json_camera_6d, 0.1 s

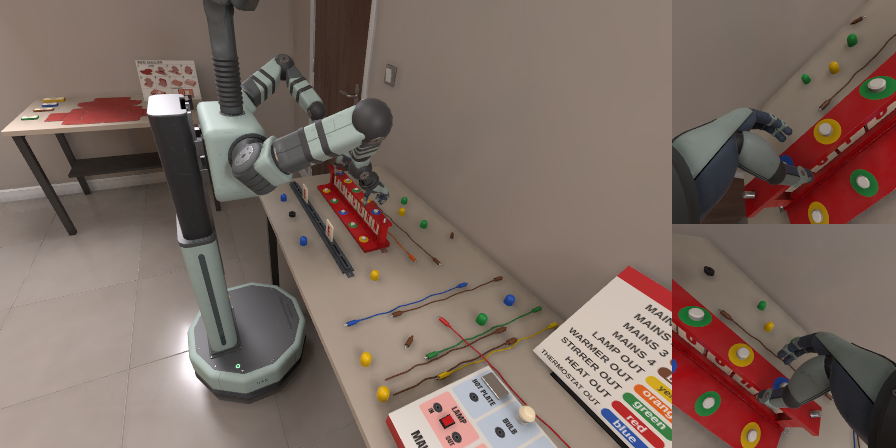R 134 -78 1091, -14 68 72, 91 -20 36, 49, tips 12 7 105, 19 69 105, 5 69 105, -8 36 49. L 37 -218 1283, 0 87 48, -92 20 -35, 50, tips 13 -2 105, 21 -65 106, 6 -65 105, -9 -35 49. Base. Camera 714, 7 -80 -60
{"right": {"position": [0.134, -0.078, 1.091], "rotation": [-0.390, -0.708, 0.589, 0.911, -0.201, 0.361], "gripper": 0.049, "thumb": [0.012, 0.007, 0.105], "index": [0.019, 0.069, 0.105], "middle": [0.005, 0.069, 0.105], "ring": [-0.008, 0.036, 0.049]}, "left": {"position": [0.037, -0.218, 1.283], "rotation": [0.403, 0.444, -0.800, -0.915, 0.195, -0.353], "gripper": 0.050, "thumb": [0.013, -0.002, 0.105], "index": [0.021, -0.065, 0.106], "middle": [0.006, -0.065, 0.105], "ring": [-0.009, -0.035, 0.049]}, "base": [0.000, 0.000, 0.000]}

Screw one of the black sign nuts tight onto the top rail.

{"right": {"position": [0.112, -0.091, 1.087], "rotation": [-0.485, -0.677, 0.554, 0.863, -0.266, 0.429], "gripper": 0.053, "thumb": [0.012, 0.005, 0.105], "index": [0.019, 0.072, 0.105], "middle": [0.005, 0.071, 0.105], "ring": [-0.008, 0.035, 0.053]}, "left": {"position": [0.039, -0.234, 1.273], "rotation": [0.403, 0.444, -0.800, -0.915, 0.195, -0.352], "gripper": 0.057, "thumb": [0.013, -0.003, 0.105], "index": [0.021, -0.072, 0.106], "middle": [0.006, -0.072, 0.105], "ring": [-0.009, -0.034, 0.054]}, "base": [0.000, 0.000, 0.000]}
